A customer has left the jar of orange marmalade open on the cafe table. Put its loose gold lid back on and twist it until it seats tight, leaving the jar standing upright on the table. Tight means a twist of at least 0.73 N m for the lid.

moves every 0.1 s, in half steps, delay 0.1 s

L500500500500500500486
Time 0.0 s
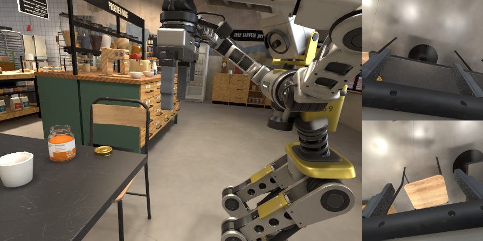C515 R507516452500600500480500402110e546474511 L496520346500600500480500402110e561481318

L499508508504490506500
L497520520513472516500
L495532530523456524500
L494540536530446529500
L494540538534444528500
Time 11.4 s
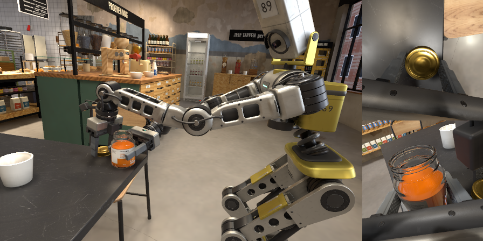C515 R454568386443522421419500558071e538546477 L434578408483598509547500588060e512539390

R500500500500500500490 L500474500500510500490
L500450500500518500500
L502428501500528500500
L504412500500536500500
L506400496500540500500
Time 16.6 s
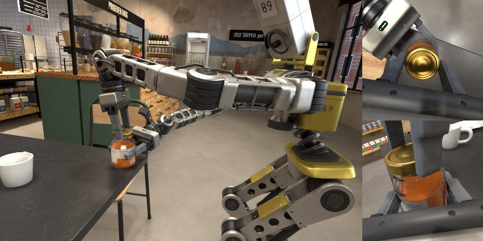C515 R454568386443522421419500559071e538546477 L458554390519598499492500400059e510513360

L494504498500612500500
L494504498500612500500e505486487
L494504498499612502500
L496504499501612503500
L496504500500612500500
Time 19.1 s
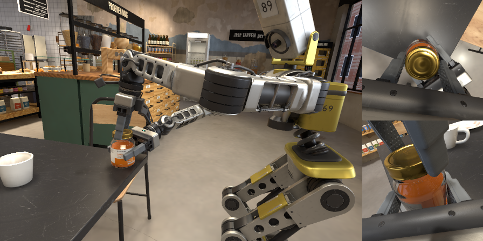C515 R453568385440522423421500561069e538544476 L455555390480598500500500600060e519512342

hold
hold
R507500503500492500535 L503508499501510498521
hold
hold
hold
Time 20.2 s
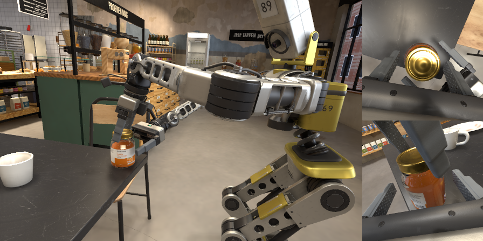C515 R458565392443522421419500559104e533535488 L455555390467594503508500600081e522513337

R539478554501500498500e495428562 L497498501502504533500
R535478548 L500496500503506536500
R527480536 L500496500503506525500
R518486524 L500500500502502511500
R508494512
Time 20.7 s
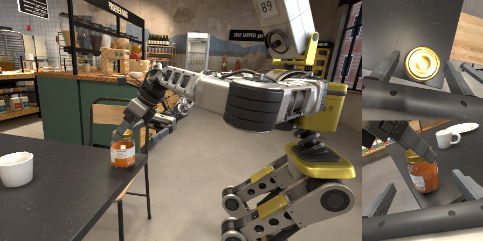C515 R467560404443522421419500559104e532517504 L455555390444583507512500599081e529515329

hold
hold
L500500500500500500460
L500500500500500500460
L500500500500500500460
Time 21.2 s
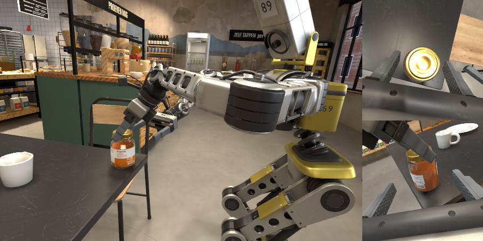C515 R468559405443523421419500559104e532516505 L455555390443582507512500599063e529516329

L500500500500500500490
L500498500500500500490
L498484499500500500490
L493468502
L470452506500498500500
L444452506499496502500e469480535
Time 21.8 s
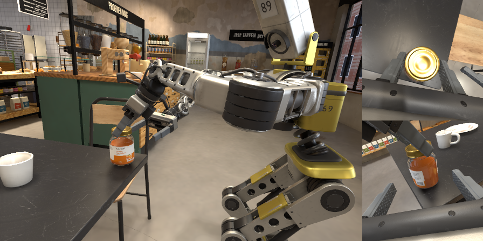C515 R468559405443523421419500559104e532516505 L454551391443582507511500599060e528515329

L420470508499494502500e462480548
L407486509501492503500
L400496509501490503500
L398496508501492503500
L402498509499492502500
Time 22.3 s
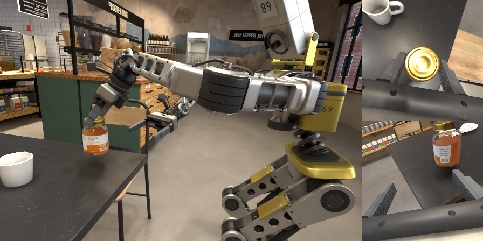C515 R468559405443523421419500559104e532516505 L431546392443582503505500600060e518511343

L406496511499492502500
L422500508499492502500
L436506505
L451516505499496502500
L471526504
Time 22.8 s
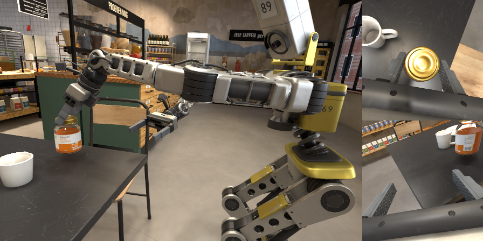C515 R468559405443523421419500559104e532516505 L410548394443582500499500600060e509511368

L489532502
L496526499
L498514499
L500504500
hold
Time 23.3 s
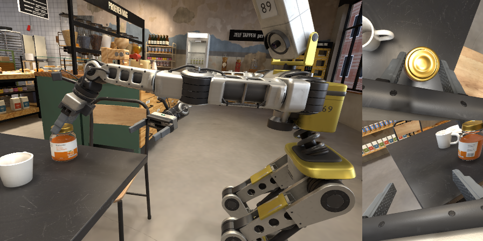C515 R468559405443523421419500559104e532516505 L407554395443582499498500600060e508514376

L500500500
hold
hold
L500502500500500500530
hold
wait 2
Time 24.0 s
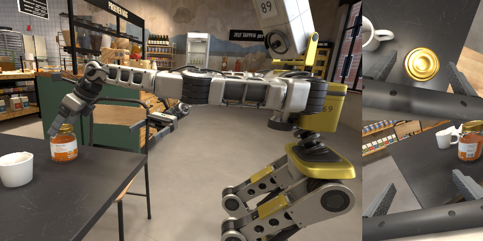C515 R468559405443522421419500559104e532516505 L407555395443582499498500600090e508514376

L504496500
L517478500
L532460500
L555446497e515472416
L569442494
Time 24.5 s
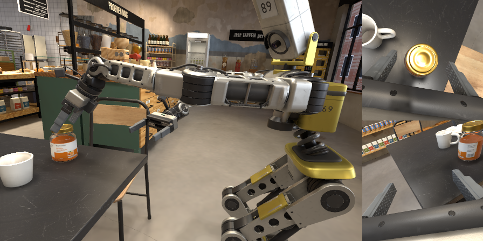C515 R468559405443523421419500559104e532516505 L409552395443582499498500600090e509513369

L576448491
L571458493
R500500500 L559468493
L543476495
L522488498
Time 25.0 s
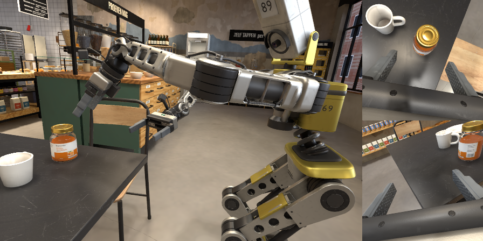C515 R468559405443522421419500559104e532516505 L427539393442581499498500600090e515508350

hold
hold
hold
hold
hold
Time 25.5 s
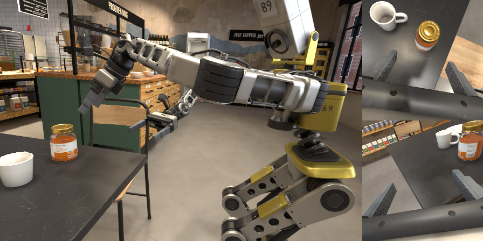C515 R468559405443523421419500559104e532516505 L431537393443582499498500600090e516507348

hold
hold
hold
hold
hold
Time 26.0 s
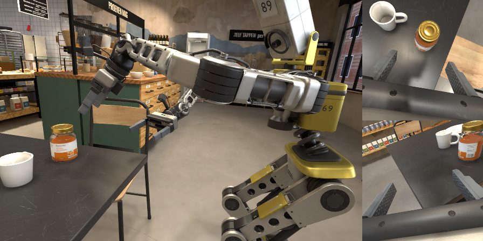C515 R468559405443522421419500559104e532516505 L431537393443582499498500600090e516507348

done
